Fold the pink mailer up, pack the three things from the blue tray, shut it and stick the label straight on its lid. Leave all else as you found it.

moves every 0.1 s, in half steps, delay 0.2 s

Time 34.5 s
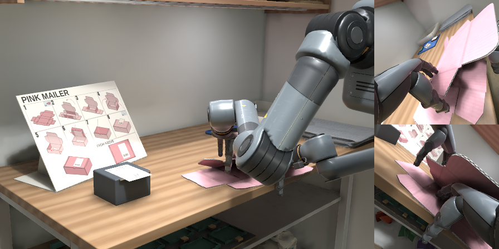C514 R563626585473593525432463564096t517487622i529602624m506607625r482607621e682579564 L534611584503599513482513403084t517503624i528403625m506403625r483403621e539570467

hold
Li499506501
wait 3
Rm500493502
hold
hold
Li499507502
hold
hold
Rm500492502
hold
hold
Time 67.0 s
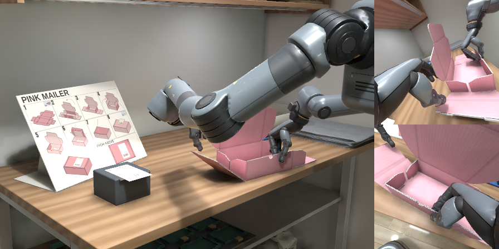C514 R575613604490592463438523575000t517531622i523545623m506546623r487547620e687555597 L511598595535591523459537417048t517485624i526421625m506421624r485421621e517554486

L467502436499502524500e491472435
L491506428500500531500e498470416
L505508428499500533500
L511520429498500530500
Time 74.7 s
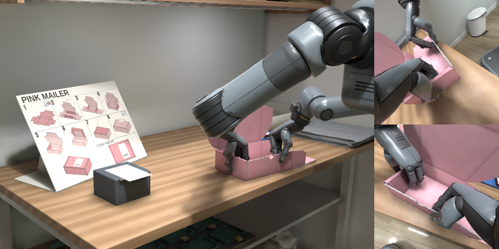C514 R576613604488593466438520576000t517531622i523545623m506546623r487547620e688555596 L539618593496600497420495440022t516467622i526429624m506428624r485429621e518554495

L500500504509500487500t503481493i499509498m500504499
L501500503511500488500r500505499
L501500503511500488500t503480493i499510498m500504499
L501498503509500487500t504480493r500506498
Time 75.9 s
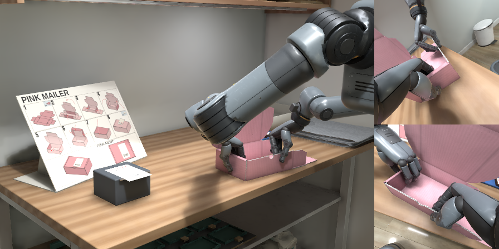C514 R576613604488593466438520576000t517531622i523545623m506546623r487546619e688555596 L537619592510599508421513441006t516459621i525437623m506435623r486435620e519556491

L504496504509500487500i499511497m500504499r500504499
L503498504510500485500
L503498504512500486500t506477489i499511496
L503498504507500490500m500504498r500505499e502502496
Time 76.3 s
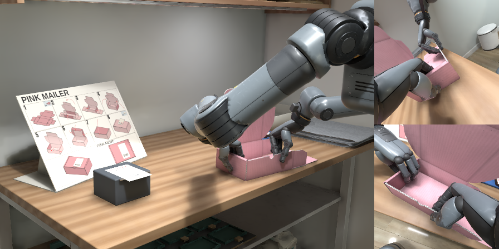C514 R576613604488593466438520576000t517531622i523545623m506546623r487546619e688555596 L537618592519597514422524442004t516458621i525438624m506436623r486435620e520558489

Lm500505498
L504498506502500496500
Lr500506498
hold
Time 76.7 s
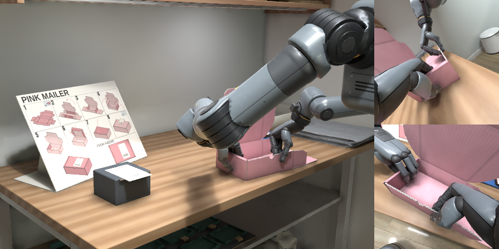C514 R576613604488593466438520576000t517531622i523545623m506546623r487546619e688555596 L537618592523596517423529443004t516457621i525438624m506436623r486435620e520558488

Lt506478490r500504499
L506498505494500508500t505485494i500506497m500503498r500503499
L508500506486500520500t504491497i500503498m500501499r500502500
L510502507480500526500t504495499i500501500m500500499r500503499
L510504507478500527500t503497500i501500500m500499500
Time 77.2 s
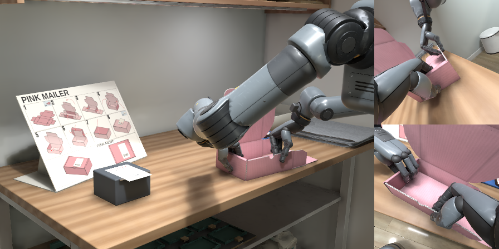C514 R576613604488593466438520576000t517531622i523545623m506546623r487546619e688555596 L537618592515598512421520441005t516458621i525437623m506436623r486435621e519556489

L508506506477500529500t503498500i501499501r500503499
L509508505477500529500t502498499i501498500m500497501r500501500
L507510504482500522500t500497499r500499501
L503508504487500516500t500497499m500498501
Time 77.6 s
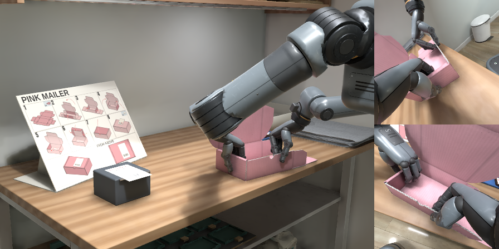C514 R576613604488593466438520576000t517531622i523545623m506546623r487546619e688555596 L538619592494600496420493440008t517460623i525436624m506435623r486437620e517553496

L501506503493500510500t500497499r500499500
Lr500501500
Lr500501500
Lt501498499
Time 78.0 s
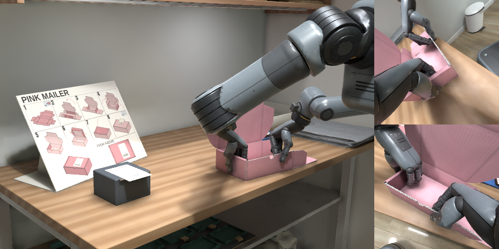C514 R576613604488593466438520576000t517531622i523545623m506546623r487546619e688555596 L538619592486598490421482441010t517460622i525435624m506433624r486435621e517553498

Rt503526491i499487493m500495497
R502520496t501512497i500494498m500498499 Lt502489496i500505499m500503499r500502499
R502514496t500499500i500501500m500501500r500501500 Lt503478491i499511497m500506498r500503499
R502506496500500500500 Lt504472487i499514496m500508498r500504499
R502500496t500499500i500501501m500502500r500502500
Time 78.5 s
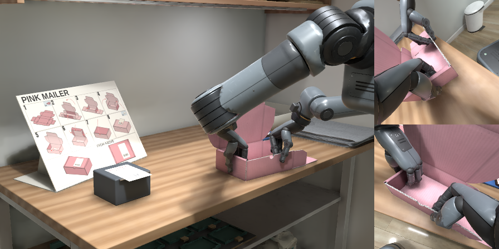C514 R576613604488593466438520576000t517531622i523545623m506546623r487546619e688555596 L538619592486598490421482441008t517460622i525436623m506434623r486436621e517553498

R499494497t500499500i500502501m500503500r500503500 L502506501i499513495r500505499
R498492499t500497499i500504500m500504500r500505500 L502510501
R510492507508492502500t500491500i501515500m500511500r499513501 L500514500
R527494518519484503500t500486501i503528499m500516501r498518501e531480505 L500516500
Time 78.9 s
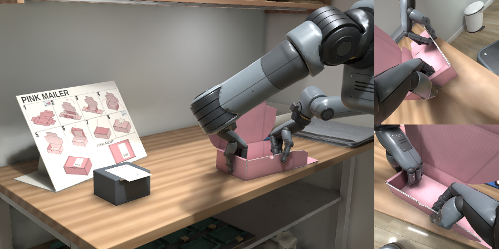C514 R576612604488593466438520576003t517528622i523547624m506549623r487549619e689555596 L538619592486598490421483441004t516458622i525438623m506436623r486436621e517553498

R537498523525480504500t500483501i503530498m500520501r498520501e541478503 L498520499m500505498
R539500524525478504500i502520500m500521502r499514501e545478500 L497522501
R537502523525476504500t500494500i501509501m500515501r499514501 L498524499
R537500525526476502500t500500501
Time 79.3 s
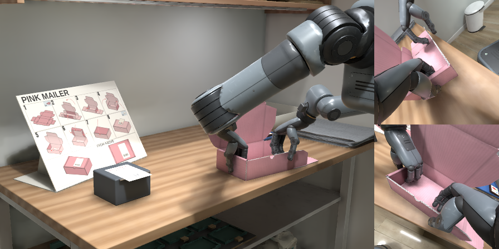C514 R582611607489597478429508570040t517514623i526574623m506567624r486568620e697551597 L538620593486599491421483441004t516458622i525438623m506436623r486436621e517553499

R537502525526478502500t500503500
R536502527525478504500t500504500
R529502522521482504500
R522502518517486502500t500502500
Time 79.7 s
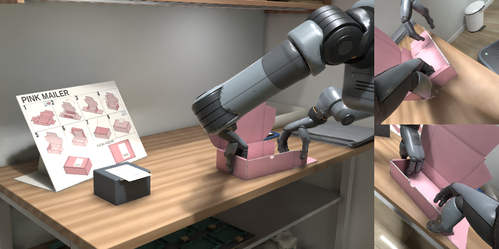C514 R591610613489599497418493557050t517512623i526579625m506579624r485579621e706546595 L538620593486599491421483441004t516458622i525438623m506437623r486437621e517553499

R513502513511490501500
R506502510
hold
R498504504500500500500
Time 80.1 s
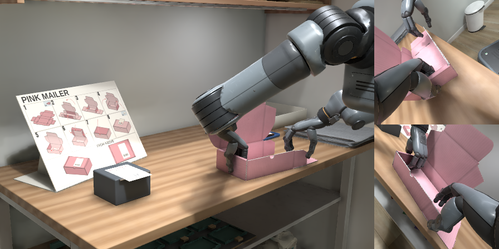C514 R596610616488599507413486547048t517514623i526579625m506579624r485579621e710544594 L538620593486599491421483441004t516458622i525438623m506437623r486437621e517553499

hold
hold
hold
hold
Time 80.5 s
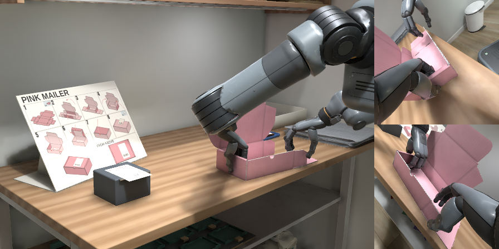C514 R596610616487599507413486547048t517514623i526579625m506579624r485579621e710545593 L538620593486599491421483441004t516458622i525438623m506437623r486437621e517553499

hold
R495504506
R494504508
R496504507
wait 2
R501510503500504500500
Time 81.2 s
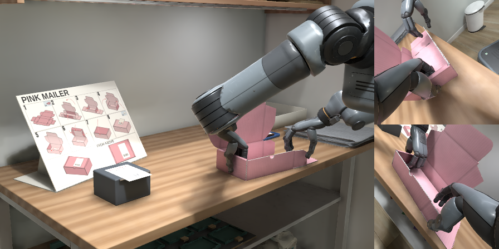C514 R595610616487599507413486547048t517514623i526579625m506579624r485579621e710545594 L538620593486599491421483441004t516458622i525438623m506437623r486437621e517553499

R500516504500506500500
R482512527498500499500
R459504549498488499500
R440500548500478500500
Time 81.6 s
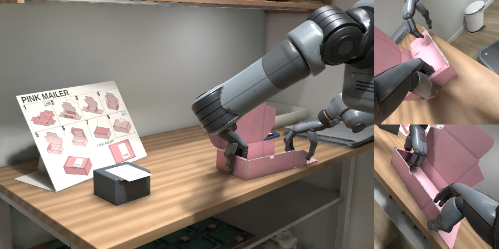C514 R595612618488599507414486549048t517514623i526579625m506579624r485579621e708546594 L538620593486599491421483441004t516458622i525438623m506437623r486436621e517553499

R430500532500474500500
R425500502500474500500e433478540
R429500477500474500500t502503500
R441502457500472500500t502504500
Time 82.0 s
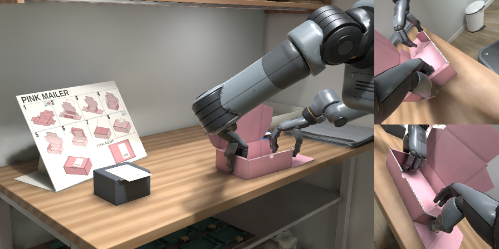C514 R581612624487599505406486532050t515512623i526579625m506579624r485579621e695542603 L538620593486599491421483441004t517457622i525437623m506437623r486437620e517553499

R458502445500474500500
R475502452498482499500t502505500
R489504465498488499500
R496504482t502502501
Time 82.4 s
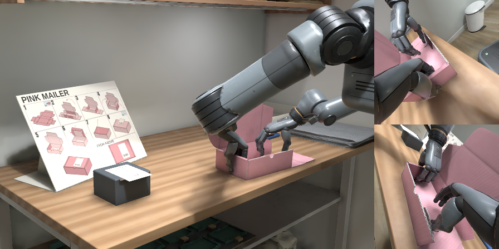C514 R572612613487599502402486514046t516516623i526579625m506579624r485579621e687540606 L538620593486599491421483441004t517457621i525437623m506436623r486437621e517553499

R501502503499500502500
R518502540499512502500t503500501
R539504578500520500500t502499500
R562506585501514503500t501498500
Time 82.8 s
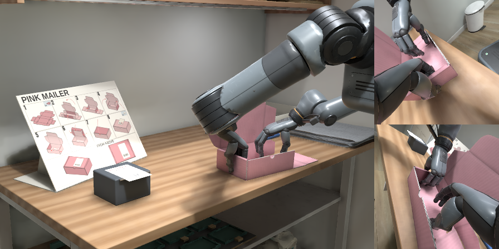C514 R574612617486599503403486517045t518517624i526579625m506579624r485579621e689539606 L538620593486599491421484441004t516457621i525438623m506436623r486436621e517553499

R580506576500504504500t499498499
R586506570496506503500
R580504567491514500500t498499500
R564504559485522499500t499499500
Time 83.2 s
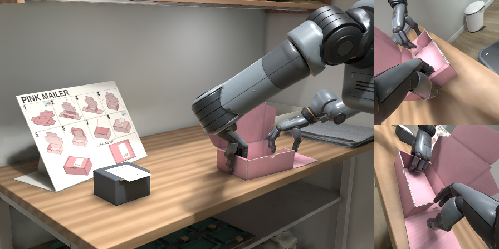C514 R589612631483599503404483522047t518516624i526579625m506579624r485579621e699533605 L538620593486599491421483441004t516457621i525438623m506436623r486436621e517553499

R545502557480528499500
R515506559476528499500
R488508568472526502500e443454534
R464506571479518503500e412454541
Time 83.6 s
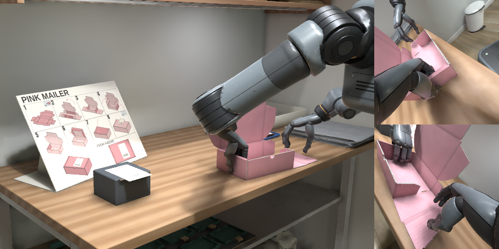C514 R599613645482598489411488544048t517515624i526579625m506579624r485579621e701526606 L538620593486599491421483441004t516457621i525438623m506436623r486436621e517553499

R450504569488510501500e415478526
R448504541e435506514
R459504493e477512502
R479502453505494498500e516518495
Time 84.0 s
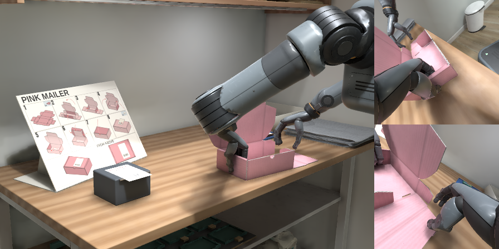C514 R589613655480597483414491551048t517515624i526579625m506579624r485579621e685521613 L538620593486599491421484441004t516457621i525438623m506436623r486436621e517553499

R502500438514484498500
R517500439521476499500
R512500446526474497500
R497502449528474498500
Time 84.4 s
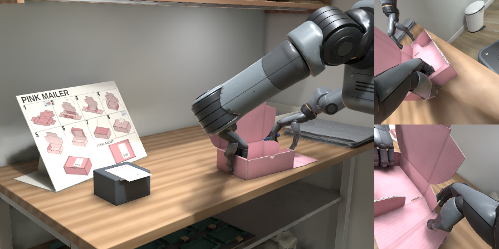C514 R591613642483598492408487538048t517515624i527580625m506579624r485579621e693525610 L538620593486599491421483441004t516457621i525438623m506436623r486436621e517553499

R483502453530476499500i500498500
R473500460532478498500
R463500468531478500500
R453502474530480502500
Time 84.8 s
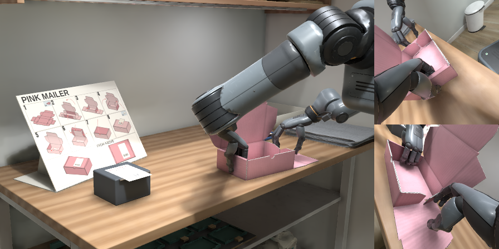C514 R588612634484598510404483521047t517515624i526578625m506579624r485579621e699535605 L538620593486599491421483441004t516457621i525438623m506436623r486436621e517553499

R442512473521484502500
R436520472513490500500m500501500
R445516481506496501500i500501500
R462508490
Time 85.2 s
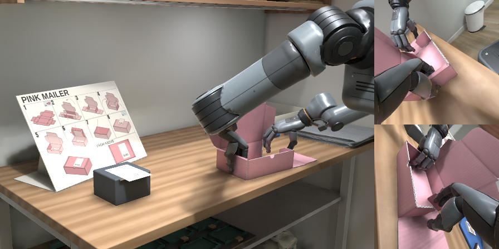C514 R577614628482595525402479506047t517515624i526578625m506578624r485579621e692544602 L538620593486599491421483441004t517457621i525437623m506436623r486437621e517553499

R480504499500500500500
R492502503
hold
Rr500501499
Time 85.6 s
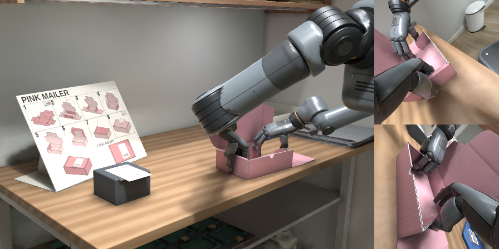C514 R572615626481595525402479506048t517515624i526579625m506579624r485578621e689547602 L538620593486599491421483441004t517457621i525437623m506436623r486437621e517553499

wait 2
R537494519496502500500r500502500
R574486535489504499500
R583490540480510499500
R572496534471514499500r500500501
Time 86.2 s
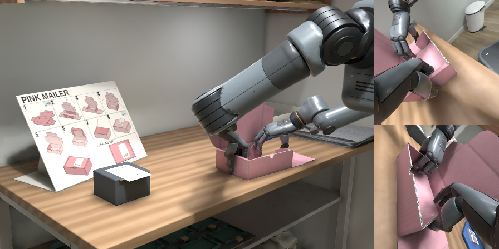C514 R580613629482596523402479508048t517515624i526579625m506579624r484580620e695542603 L538620593486599491421484441004t517457621i525437623m506436623r486437621e517553499

R574504535472508497500
R579506538478498495500r500499500
R579504538489488495500
R572502539501480494500
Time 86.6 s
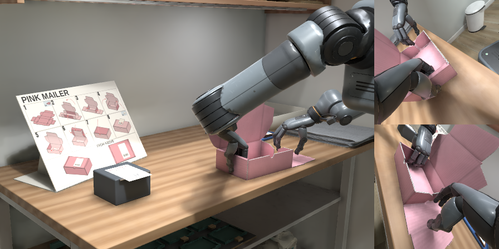C514 R597613636483598506403483516048t517515624i526579625m506579624r484580621e702526606 L538620593486599491421484441004t517457621i525437623m506436623r486437621e517553499

R574504540505474494500e453390526 L496514496499500497500
R582502542508470493500e454414515 L494496499507500490500
R580504536508470493500e475448505 L492478498514500480500
R567502527507476495500e493478501 L488464496518500473500
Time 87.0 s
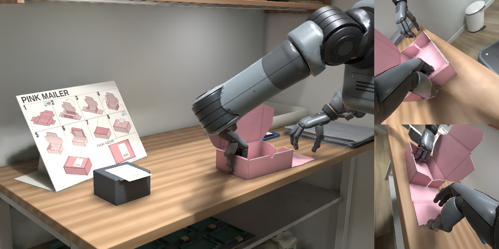C514 R614613644486599506401486498048t517515624i526579625m506579624r485579621e695504611 L538619593489599493421487441004t517457621i525436623m506436623r486436621e517553497

R546502515504482496500e503496499 L488460492522500471500
R525502508502490496500e505502498 L489464490523500469500i499516494m500507497r500506498
R510504503 L490470493520500470500t503479489i499518494
L490478497516500477500
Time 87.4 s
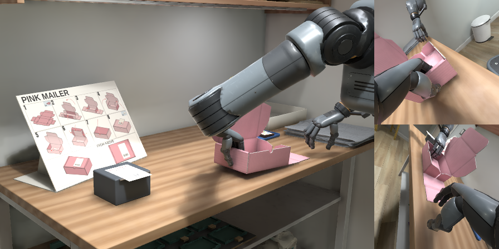C514 R625613649488599509402489484048t517515624i526579625m506579624r485579621e695501611 L537613592508599507420510441003t517454620i525434624m506435624r486436621e516552489

L495486497510500485500
L499492497505500491500
hold
hold
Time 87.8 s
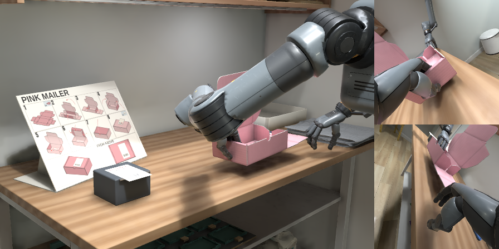C514 R625613649488599508402490484048t517515624i526579625m506579624r485579621e695502611 L535608592523596517423528442003t518454620i525434624m506435624r486436621e517554487

R500500500 Lt502481490
hold
hold
hold
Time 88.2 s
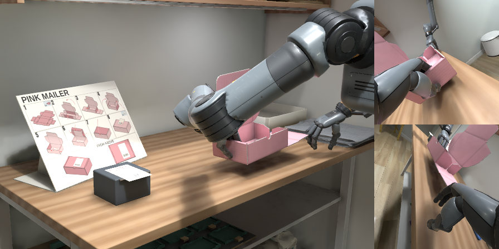C514 R625613649488599508402490484048t517515624i526579625m506579624r485579621e695501611 L536608592524596517423529443003t518454620i525434624m506435624r486437621e517554487

L500498500
R504498497 L501498498
hold
R501498498
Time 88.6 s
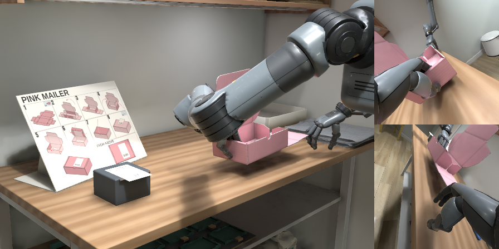C514 R625613649488599508402490484048t517515624i526579625m506579624r485579621e695501611 L536608592523596517423529442003t518454620i525434624m506435624r486436621e517554486

L501498498503500499500
R501500498
hold
R484502505499494502500 Lt501482491i498519493m500508496
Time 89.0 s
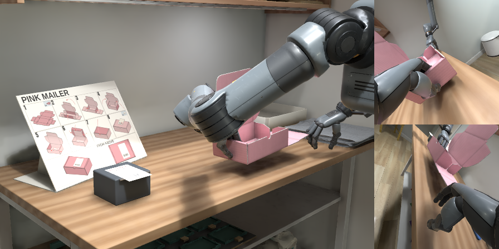C514 R626613648488599508402490484048t517515624i526579625m506579624r485579621e695501611 L536608592524596517423529443003t518454620i525434624m506435624r486436621e517554486

R452508516498482504500e460530513
R429514525497476505500e443552516 Le499500502
R424516526496474507500e436564512
R436510515497478505500e447554507 L502508501496500504500
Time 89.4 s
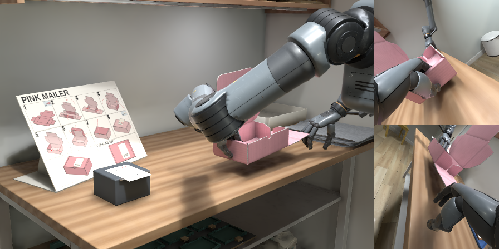C514 R617614651485599506404487473048t517515624i526579625m506579624r485579621e688507613 L536608592524596517423529443003t517454620i525434624m506435623r486437621e517554486

R464504500498486504500e470530503 L508518502487500516500
R483498494499492502500e488516501 L512522504483500525500
R491498491497494501500e494508499 L513524505484500528500
R489498490497494501500e493508501 L511526505482500527500
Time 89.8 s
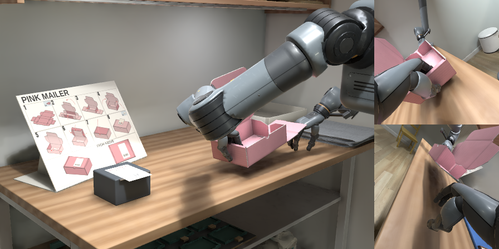C514 R607616652482598501409484462048t517515624i526579625m506579624r485579621e680515614 L537612592511599508421514440004t517456621i525435624m506436623r486438621e516552489

R487500491499492502500e494508499 L511528505482500527500t502478489m500506498r500503499
R486498493498492499500e494512499 L510532503483500525500
R488496492498494499500 L509534500483502525500
R488492492498494499500 L505530498481502524500
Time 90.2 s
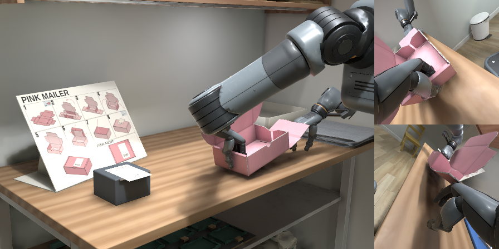C514 R604615650482598499411483457048t517515624i526579625m506579624r485579621e678517614 L538619592492600494421490440005t517458622i525437623m506437622r486439620e516552495

R489490490498494499500 L505522498479500523500t503474487i499514495m500504499r500501500
R489494495500494500500 L503524495478500520500
R490498497 L499522493483500516500t505472486i499513496r500502500
R485488495497494501500 L497522492488500510500
